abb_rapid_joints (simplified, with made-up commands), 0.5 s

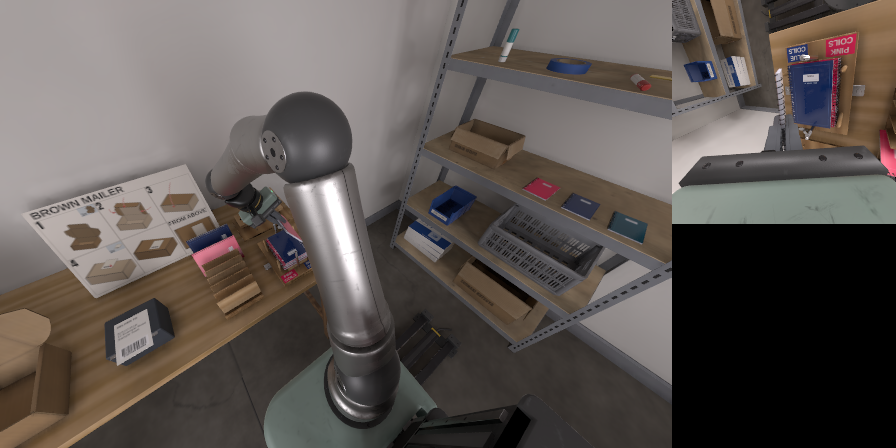R joints 11 21 21 109 -41 64 34, 503 -60 979, -1 -49 -87, 3 87 -49, 4. Torso joints 478. Base. Camera -3 102 1490, 55 -42 -72, -60 -80 0
MoveAbsJ [11.1,21.0,20.7,109.5,-41.4,63.6,34.1], v10, fine, tool0;
g_MoveTo 3.8;
Set_torso [478.0];
Set_base [0.0,0.0,0.0];

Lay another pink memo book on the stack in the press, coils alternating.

MoveAbsJ [11.3,20.5,20.7,110.4,-42.4,63.0,32.5], v10, fine, tool0;
g_MoveTo 0.0;
Set_base [0.0,0.1,0.0];
